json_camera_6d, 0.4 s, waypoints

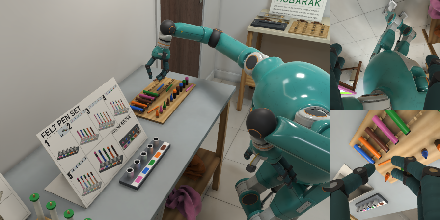R -45 -161 1546, -24 89 38, 90 7 43, 24, tips 0 -24 145, 12 17 146, -12 17 146. L 305 171 955, 31 60 74, -68 -40 61, 126, tips 0 75 145, 12 -74 147, -12 -74 147. Base. Camera 888, 0 -83 -56
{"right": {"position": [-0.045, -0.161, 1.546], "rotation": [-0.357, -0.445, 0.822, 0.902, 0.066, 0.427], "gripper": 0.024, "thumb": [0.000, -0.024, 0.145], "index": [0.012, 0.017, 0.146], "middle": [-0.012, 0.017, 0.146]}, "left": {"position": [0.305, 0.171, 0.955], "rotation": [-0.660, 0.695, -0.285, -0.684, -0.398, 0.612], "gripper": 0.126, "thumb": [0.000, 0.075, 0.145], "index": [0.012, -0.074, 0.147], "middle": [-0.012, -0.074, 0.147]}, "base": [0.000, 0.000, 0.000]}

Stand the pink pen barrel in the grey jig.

{"right": {"position": [-0.072, -0.143, 1.569], "rotation": [-0.704, -0.364, 0.610, 0.707, -0.278, 0.651], "gripper": 0.023, "thumb": [0.000, -0.020, 0.145], "index": [0.012, 0.020, 0.147], "middle": [-0.012, 0.020, 0.147]}, "left": {"position": [0.305, 0.171, 0.954], "rotation": [-0.660, 0.695, -0.285, -0.684, -0.398, 0.611], "gripper": 0.126, "thumb": [0.000, 0.075, 0.145], "index": [0.012, -0.074, 0.147], "middle": [-0.012, -0.074, 0.147]}, "base": [-0.001, 0.000, 0.000]}
